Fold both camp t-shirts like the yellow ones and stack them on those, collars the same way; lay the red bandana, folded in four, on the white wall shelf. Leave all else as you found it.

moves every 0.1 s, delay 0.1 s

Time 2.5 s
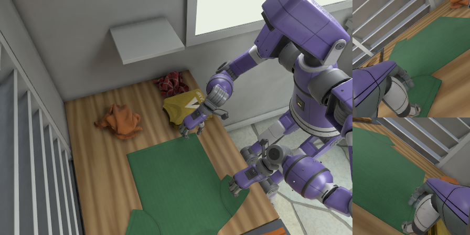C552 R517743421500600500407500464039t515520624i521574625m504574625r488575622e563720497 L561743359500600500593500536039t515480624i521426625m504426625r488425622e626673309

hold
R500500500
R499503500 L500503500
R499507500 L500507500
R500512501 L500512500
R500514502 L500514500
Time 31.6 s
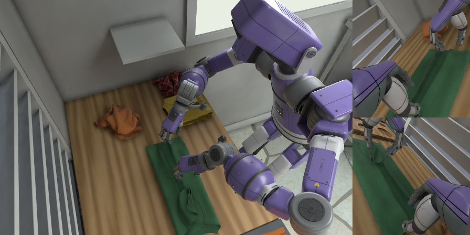C552 R497736413500600500439500421036t515521625i521572626m504573626r487573622e535712499 L508729369501600500597499476035t515478624i521428625m504428625r487427621e579664306

R505506500500486500500 L474503520500517501500
R504505501500486499500 L474503521500517500500
R505505501500485499500 L474504522500517500500
R505504502500485500500 L474504523500517501500e472496521
R505503502500486500500 L474504524500517501500
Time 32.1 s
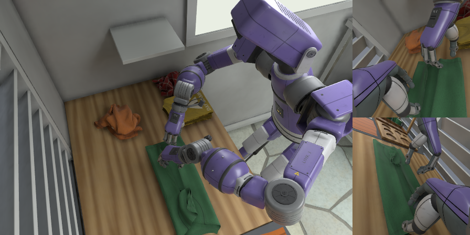C552 R500739413500600500463500407036t515521625i521572626m504573626r487573622e534709503 L493731381500600500584500446035t515478624i521428625m504428625r487427621e564663316

R504502502500486500500 L474504525500517500500
R504502502500485500500 L474506526500517500500
R505503503500485500500 L473507526500517501500
R505504503500486499500 L474509527500517501500
R504504504500486499500 L475513527500516500500
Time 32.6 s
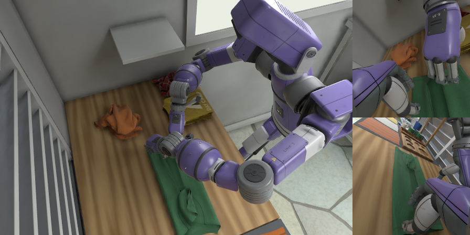C552 R502741415500600500489500401036t515521625i521572626m504573626r487573622e533706504 L479734395500600500563500422035t515478624i521428625m504428625r487427621e550668332

R503504504500487500500 L476517526500515500500
R502505504500490500500 L482519520500511501500
R501505503500494500500 L490517511500505501500
L496510505500502501500
hold
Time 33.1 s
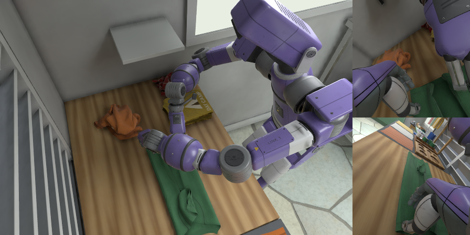C552 R503743416500600500505500400036t515521625i521572626m504573626r487573622e532705505 L471743404501600500549500413035t515478624i521428625m504428625r487427621e544677348

R501500500
L500501499
hold
hold
R499503499 L501503499
R498506497 L502506498
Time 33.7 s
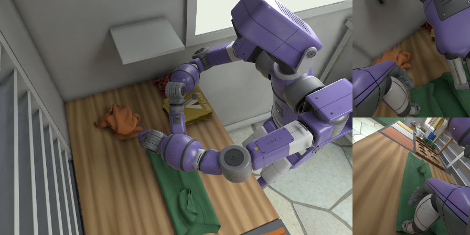C552 R503743416500600500505500400036t515521625i521572626m504573626r487573622e532705505 L471743404500600500549500413035t515478624i521428625m504428625r487427621e544678348

R498510497 L502510498
R498513498 L502513499
R499513499 L501512500e500504503
R499509500 L500509500e499502503
R500504500 L500504500
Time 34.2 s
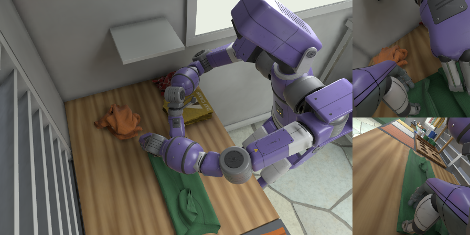C552 R502748415500600500505500400036t515521625i521572626m504573626r487573622e533707503 L472748403500600500549500413035t515478624i521428625m504428625r487427621e545680348

hold
Li500500501m501499501
Lt500501501
Rt500504500i500497500m500497500r500497500 Lt500498500i500501500m500502500r500503500
R500502499t500506500i500495500m500495500r500494500 L500502499t500495500i500506500m500505500r500505500
R500502498i500495500m500495500 L501502497t500495500m500505500
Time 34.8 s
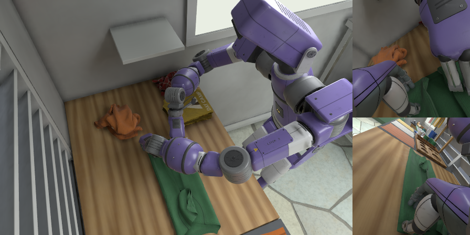C552 R502749415500600500505500400035t515521625i521572625m504572625r487572622e533707503 L472749403500600500549500413035t515478624i521428626m504428625r487428621e544681349

R500503497t500506500i500494500m500495500r500494500 L501501496t500496500i500505500m500505500r500505500
R500503496t500505500i500494500m500495500r500494500 L501502496t500496500i500506500m500505500r500505500
R501502497t500506500i500494500m500495500r500494500 L502502497t500496500i500506500m500505500r500505500
R501503497t500506500i500494500m500495500r500494500 L502502497t500496500i500506500m500505500r500505500
R501503497t501506500i500494500m500495500r500494500 L501502496t500496500i500507500m500505500r500505500
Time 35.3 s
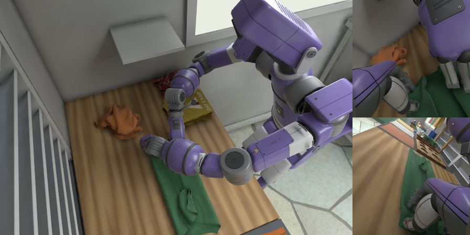C552 R502749413500600500505500400019t514529625i521563626m504563625r487561622e533708502 L473749402500600500549501413019t515471624i521437626m504437625r487437621e545681347

R501503497t501507500i500493500m500495500r500494500 L501502496t500496500i500507500m500505500r500505500
R501503497t501508499i500493499m500495500r500494500 L502502496t500495500i500507499m500505500r500505500
R501503497t500508499i500492499m500494500r500494500 L502502496t500495500i500508499m500505500r500505500
R501503497t500508499i500493499m500494500r500494499 L501502496t500494500i500508499m500506500r500505500
R501503497i500494499m500494499r500494499 L501502496t500493500i500508499m500506500r500505500
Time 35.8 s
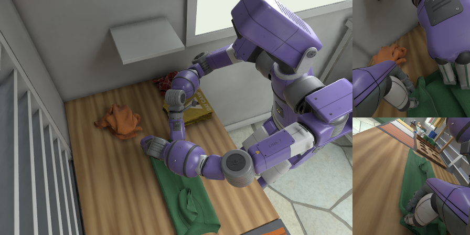C552 R503749412499600500505500400005t514535625i521555626m504556626r487553622e532708500 L474749401500600501549501413009t515467625i521443626m504443626r487444622e546681345

Rt501502499i500493498m500494499 Lt500492499i500502499m500506499r500505500
R501503500t501503499m500494500 Lt500494499i500501499m500507499r500505500
Rt501507498i499498499m500498499 L500503498t501486496i499509497m500505498r500504500
Rt503524492i498491496m501495497 Lt503468487i498519492m501509495
Rt506540482i497482491m501491494 Lt506454475i497527486m501514491
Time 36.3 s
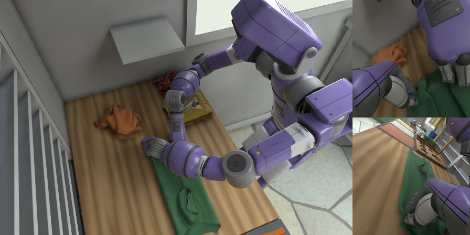C552 R503749411499600500505500400002t514533626i522550625m504551626r487547621e532709500 L474749400500600500549501413003t515466626i521448626m504448627r487452622e546681345

Rt508549472i497474486m501487492 Lt507450470i496529484m501516490
Lt507451471m500516491
R501501500 L500500498
R501495498m497486492 L500495497m500516491
R502488496 L501488494t507451471m503516491
